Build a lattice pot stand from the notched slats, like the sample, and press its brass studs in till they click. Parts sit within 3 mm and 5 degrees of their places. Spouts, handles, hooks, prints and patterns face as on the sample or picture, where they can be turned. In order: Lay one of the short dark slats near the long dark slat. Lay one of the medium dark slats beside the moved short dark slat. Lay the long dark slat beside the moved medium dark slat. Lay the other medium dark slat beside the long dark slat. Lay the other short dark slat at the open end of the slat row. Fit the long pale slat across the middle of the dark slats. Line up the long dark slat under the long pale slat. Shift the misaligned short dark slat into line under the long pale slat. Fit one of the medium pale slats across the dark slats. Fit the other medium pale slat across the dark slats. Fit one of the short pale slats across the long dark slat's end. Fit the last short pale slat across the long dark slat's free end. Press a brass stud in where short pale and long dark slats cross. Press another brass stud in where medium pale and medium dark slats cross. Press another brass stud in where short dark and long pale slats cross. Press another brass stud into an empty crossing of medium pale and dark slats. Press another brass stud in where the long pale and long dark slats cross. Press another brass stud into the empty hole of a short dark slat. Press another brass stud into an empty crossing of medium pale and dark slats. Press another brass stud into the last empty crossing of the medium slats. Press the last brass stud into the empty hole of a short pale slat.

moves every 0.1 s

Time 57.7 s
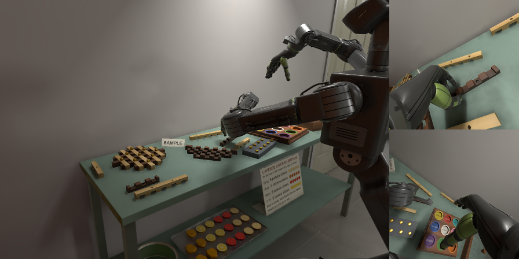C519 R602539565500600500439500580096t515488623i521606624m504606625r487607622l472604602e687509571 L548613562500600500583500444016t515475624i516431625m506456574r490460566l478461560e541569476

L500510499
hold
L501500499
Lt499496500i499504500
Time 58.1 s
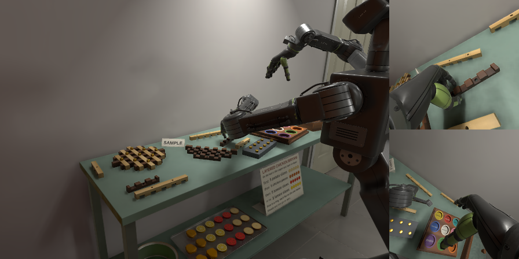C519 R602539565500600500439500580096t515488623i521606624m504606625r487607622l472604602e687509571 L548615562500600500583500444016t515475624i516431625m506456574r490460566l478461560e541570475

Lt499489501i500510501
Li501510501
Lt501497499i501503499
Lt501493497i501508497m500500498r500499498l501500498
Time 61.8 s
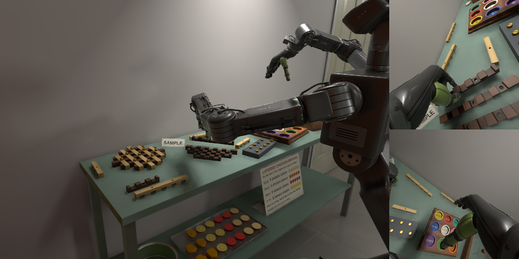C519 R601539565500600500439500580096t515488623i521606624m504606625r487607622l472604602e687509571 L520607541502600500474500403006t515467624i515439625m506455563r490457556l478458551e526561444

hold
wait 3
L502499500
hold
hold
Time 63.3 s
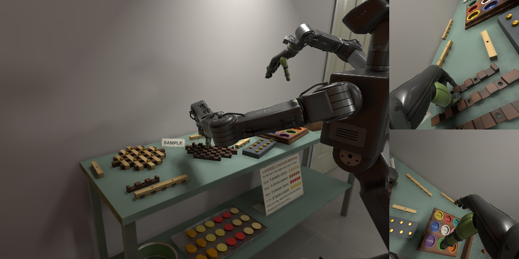C519 R601539565500600500439500580096t515488623i521606624m504606625r487607622l472604602e687509571 L520615541503600500474501404006t515467624i515439625m506455563r490457556l478458551e527565445

L501500499
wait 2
Lt500493498i501507498
Lt500497499i500502499
Lt500501500i500499500
Lt500503500i500497500
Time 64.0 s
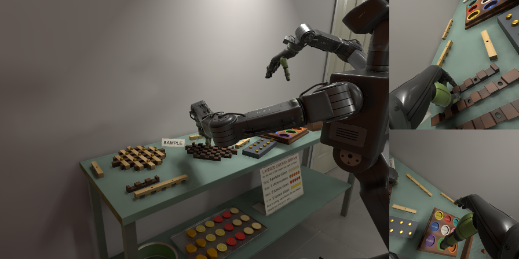C519 R602539565500600500439500580096t515488623i521606624m504606625r487607622l472604602e687509571 L520616541503600500474500404008t515469624i515437625m506455563r490457556l478458551e527565445

Lt500504500i500497500
hold
L502497500m500500502r500501502l500501502
L502493500i500499500m500502507r500502506l500501503
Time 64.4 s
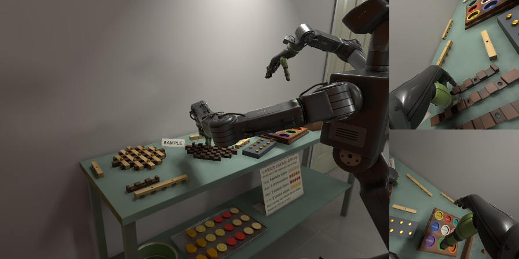C519 R601539565500600500439500580096t515488623i521606624m504606625r487607622l472604602e687509571 L521616541503600500474500404012t515472624i515435625m506455563r490457556l478459552e527565445

L501488499m500501504r500501504
L501480499m500501506r501503504l501502504
L500474498500499500500t501504500i500497500m500500505r500502504
L493475489500496500500m500500505l500500502
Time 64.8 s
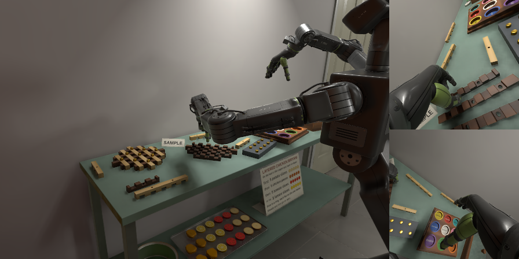C519 R601539565500600500439500580096t515488623i521606624m504606625r487607622l472604602e687509571 L520607540503600500475500403015t515474624i515432625m507457572r490461563l478461557e526562444

L485479477500493500500t500503500r500500502l500500502
L477483466500490500500m500500502r500500502e495489468
L472488460500489500500r500499502l501500502e496488464
L470491458500488500500
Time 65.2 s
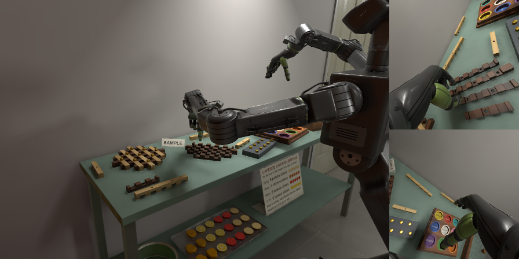C519 R601539565500600500439500580096t515488623i521606624m504606625r487607622l472604602e687509572 L509601525503600500490500401017t515476624i515431625m507457574r490460566l479461559e524557431

L471493458500488500500
L471494458500488501500
L471495458500488501500
L470495458500487500500
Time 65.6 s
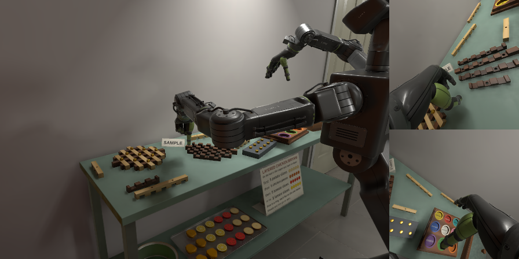C519 R601539565500600500439500580096t515488623i521606624m504606625r487607622l472604602e687509571 L497599509502600501506501400017t515476624i515431625m507457574r490460566l479461559e525554415

L471496457499487500500
L470498457499488501500
L470498458500488501500
L471499458500488501500
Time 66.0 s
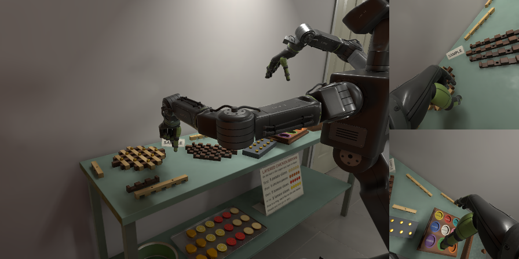C519 R601539565500600500439500580096t515488623i521606624m504606625r487607622l472604602e687509572 L481598488501600501527500404017t515476624i515431625m507457574r490460566l479461559e528549403

L471500458500487500500
L471500458500487500500
L471500458500488501500
L471502458499488501500
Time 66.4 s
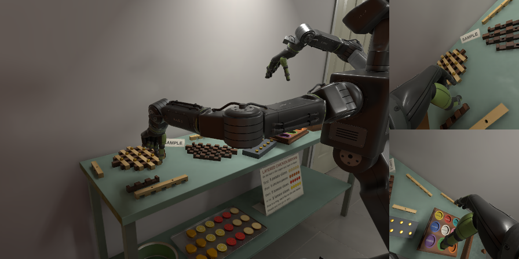C519 R601539565500600500439500580096t515488623i521606624m504606625r487607622l472604602e687509572 L469599472501600501543500410017t515476624i515431625m507457574r490460566l479461559e531546395

L471503459499488501500
L473505461500488501500
L476506465500489501500
L482508473499492500500
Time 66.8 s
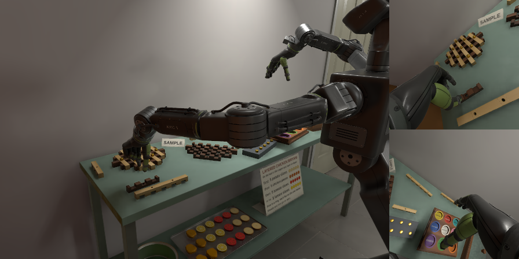C519 R601539565500600500439500580096t515488623i521606624m504606625r487607622l472604602e687509572 L456602453500600500560500420017t515476624i515431625m507457574r490460566l479461559e532545393

L488508482499495500500
L495505491
L500501497500499501500
hold
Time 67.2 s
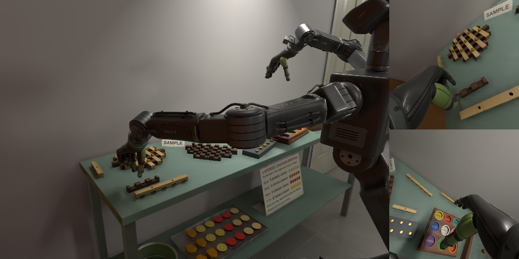C519 R601539565500600500439500580096t515488623i521606624m504606625r487607622l472604602e688509572 L453605450500600500562500422017t515476624i515431625m507457574r490460566l479461559e532545394

hold
hold
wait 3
L502498501
hold
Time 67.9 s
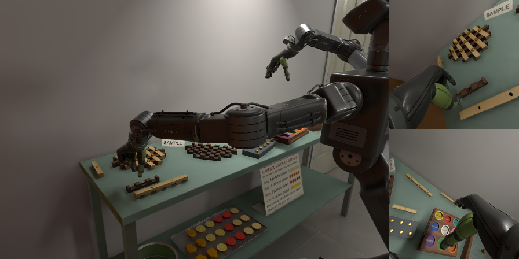C519 R601539565500600500439500580096t515488623i521606624m504606625r487607622l472604602e687509572 L453605450500600500562500422017t515476624i515431625m507457574r490460566l479461559e532545393

hold
L501498500
hold
L501499500
L502507501
L502515501
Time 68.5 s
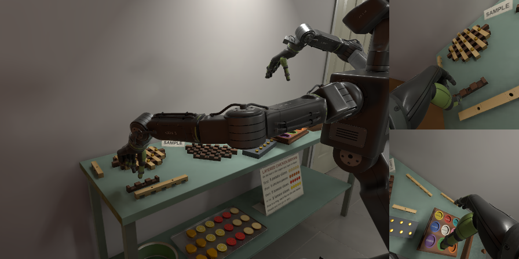C519 R601539565500600500439500580096t515488623i521606624m504606625r487607622l472604602e687509572 L453607450500600500562500422017t515476624i515431625m507457574r490460566l479461559e532546394

L502518501
L501517500
L501513500500500500500
L502509500
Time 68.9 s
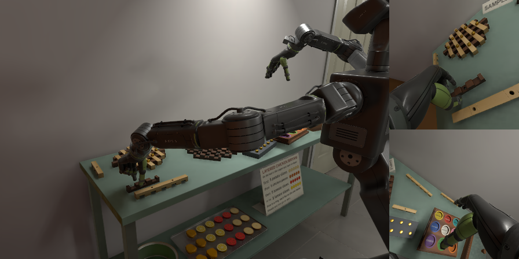C519 R601539565500600500439500580096t515488623i521606624m504606625r487607622l472604602e687509572 L453614450500600500563500422017t515476624i515431625m507457574r490460566l479461559e532548395

L502504500
L501500499
hold
Lt500495500i500505500
Lt500489500i500511500
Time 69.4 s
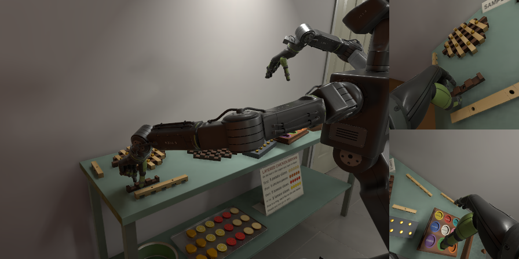C519 R601539565500600500439500580096t515488623i521606624m504606625r487607622l472604602e688509572 L453615450500600500562500422015t515475624i515432625m507457574r490460566l479461559e531549395

Lt500489500i500511500
Lt500497499i500503499
Lt501494498i501506497m500500497r500500497l500500498
Li501507497
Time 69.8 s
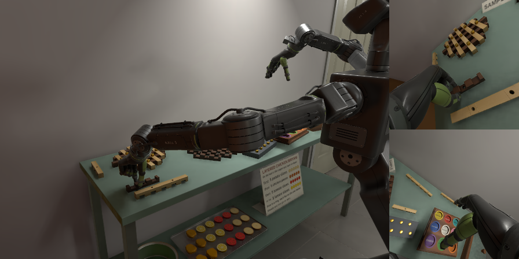C519 R601539565500600500439500580096t515488623i521606624m504606625r487607622l472604602e688509572 L453615450500600500562500422006t515468624i515438625m507456574r490460565l479461559e531549395

Lt501493498m500500497r500500497l501500497
Lm500500497r500500497
Lm500500497r500500497l501499498
Lm500500497r500500497l500500498
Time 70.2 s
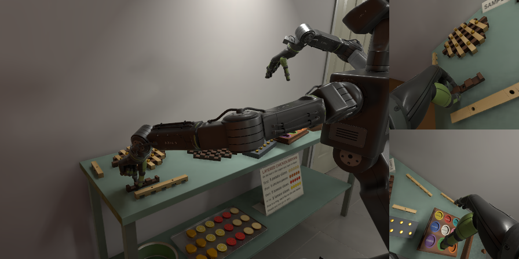C519 R601539565500600500439500580096t515488623i521606624m504606625r487607622l472604602e687509572 L453615450500600500562500422005t515468624i515439625m507456569r490460561l479460556e531549395

hold
Lm500500497r500499497l500500498
L501494500
L502489500m500500497r500499498l500499498
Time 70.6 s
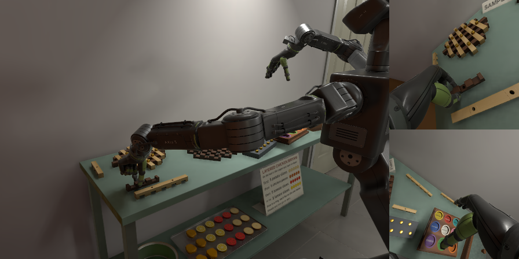C519 R601539565500600500439500580096t515488623i521606624m504606625r487607622l472604602e688509572 L453615450500600500562500422005t515468624i515439625m507456566r490459558l479460553e531549395

L502482500
L503477502500501500500m500499498r500499498
L509477511500503500500l500499499
L517480522500506500500
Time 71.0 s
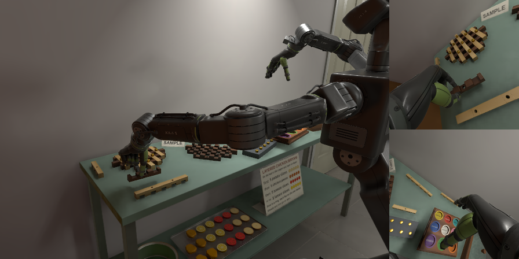C519 R601539565500600500439500580096t515488623i521606624m504606625r487607622l472604602e688509572 L456606454500600500560500420006t515468624i515439625m507455563r490458556l478459551e532546394

L524484533500509500500m500500499r499498499
L529487539500510500500e497499504
L530490542500511500500e495500508
L530492542500511500500
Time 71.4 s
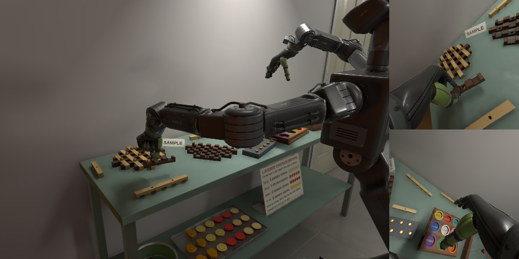C519 R601539565500600500439500580096t515488623i521606624m504606625r487607622l472604602e687509572 L467601471500600500547500412006t515468624i515439625m507455563r490457556l478458551e531545395

L531494542500511500500
L531495542500511500500
L530496542500511499500
L530497543500512499500
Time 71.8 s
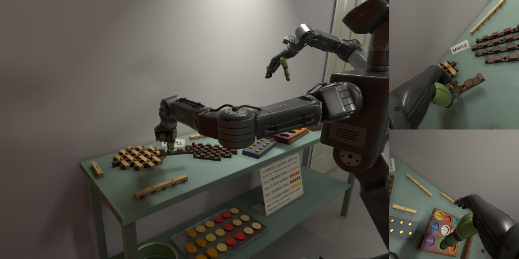C519 R601539565500600500439500580096t515488623i521606624m504606625r487607622l472604602e687509572 L480600489500600499531499405006t515468624i515439625m507455563r490457556l478458551e528549402

L530497542501511500500
L531498542501511500500
L531498542500511500500e493507528
L531499542500511500500e493505531
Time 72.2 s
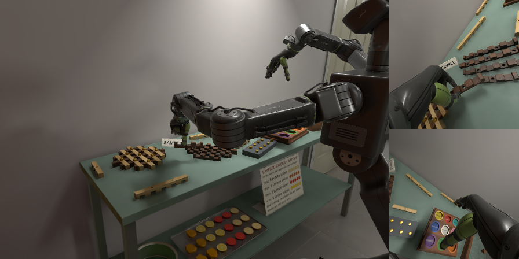C519 R601539565500600500439500580096t515488623i521606624m504606625r487607622l472604602e687509572 L492599506500600500517500401006t515468624i515439625m507455563r490457556l478458551e525553413

L530500542500511501500
L530501542500511501500
L530502542500511500500
L530503542501511500500
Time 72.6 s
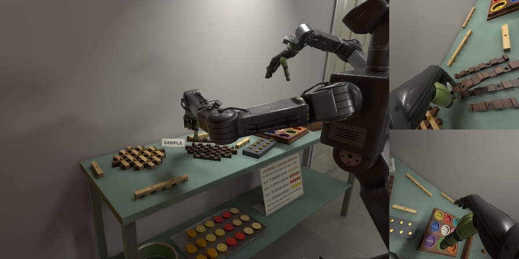C519 R601539565500600500439500580096t515488623i521606624m504606625r487607622l472604602e687509571 L506601527500600500497500400006t515468624i515439625m507455563r490457556l478458551e524556428

L530504541501511500500
L530505540500511500500
L528507539500510500500
L525508535500509501500
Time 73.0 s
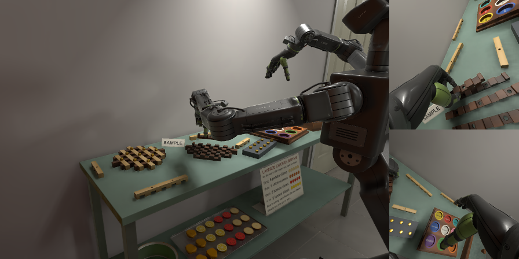C519 R601539565500600500439500580096t515488623i521606624m504606625r487607622l472604602e687509571 L519604544500600500482500402006t515468624i515439625m507455563r490457556l478458551e525560445

L519510525500507501500
L513510516501505500500
L507507507
hold
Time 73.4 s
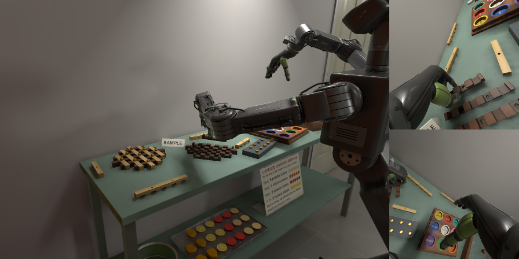C519 R602539565500600500439500580096t515488623i521606624m504606625r487607622l472604602e687509571 L523608551500600500475500403006t515468624i515439625m507455563r490457556l478458551e528562453

L501499499500500500500
hold
hold
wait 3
L500499498
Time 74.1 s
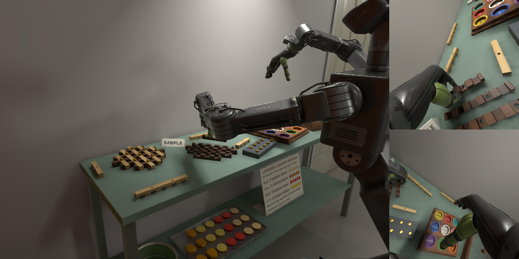C519 R602539565500600500439500580096t515488623i521606624m504606625r487607622l472604602e687509571 L523608551500600500475500403006t515468624i515439625m507455563r490457556l478458551e528562453

hold
hold
hold
L501505500500500499500e500498503
